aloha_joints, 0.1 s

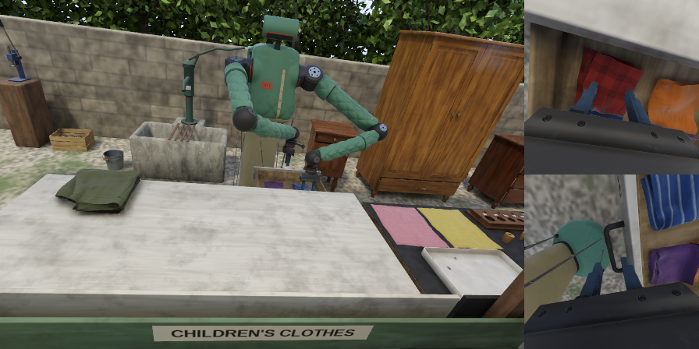R joints 77 -3 -125 127 55 -74 49, 269 148 787, 3 0 -100, 100 1 3, 33. L joints 45 56 -84 124 37 -74 74, 555 229 746, 24 0 -97, 1 -100 0, 49. Torso joints 762. Base. Camera 1838 -255 1565, -86 14 -48, 9 99 12
[0.788, 0.980, -1.470, 2.156, 0.650, -1.285, 1.296, 0.44, 1.343, -0.048, -2.186, 2.220, 0.968, -1.289, 0.864, 0.30, 0.762, 0.000, 0.000, 0.000]

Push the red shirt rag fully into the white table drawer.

[0.814, 1.006, -1.477, 2.182, 0.745, -1.306, 1.276, 0.44, 1.342, -0.048, -2.187, 2.219, 0.967, -1.288, 0.863, 0.30, 0.763, 0.000, 0.000, 0.000]
